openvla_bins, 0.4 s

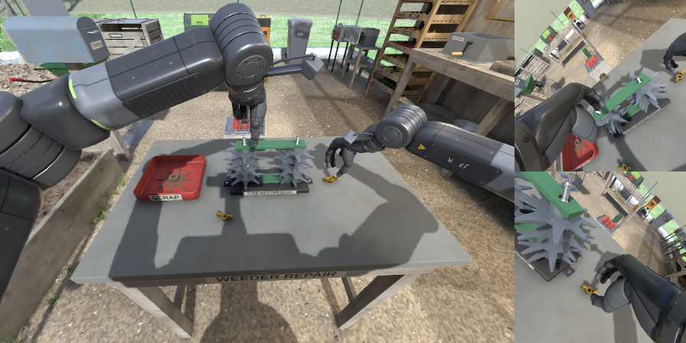R 239 -10 608, -6 75 65, -29 -64 71, 28, tips 15 25 124, 23 68 125, 6 68 125, -10 40 67, -22 39 59. L -3 -88 470, -1 74 67, -4 67 -74, 35, tips 15 -21 124, 23 -71 125, 6 -72 125, -10 -40 66, -22 -39 59. Base. Head -3 34. Camera 454, 0 -75 -67

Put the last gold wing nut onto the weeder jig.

128 128 128 128 128 128 75 128 128 128 128 128 128 128 128 128 128 128 128 128 128 128 81 167 93 127 155 144 78 128 128 128 128 130 128 128 131 128 128 128 128 128 128 128 128 128 128 128 128
